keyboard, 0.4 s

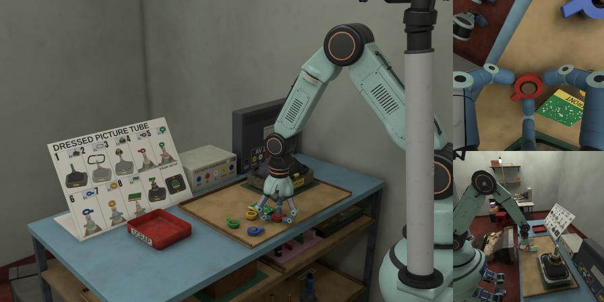R 157 705 1286, 0 100 -1, -74 1 67, 41, tips 0 -29 133, 25 14 133, -24 14 133. Base. Camera 722, 0 35 94, 100 0 0

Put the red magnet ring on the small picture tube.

> x23 thumb 0 0 -1 index -2 -1 -2 middle 2 -1 -2
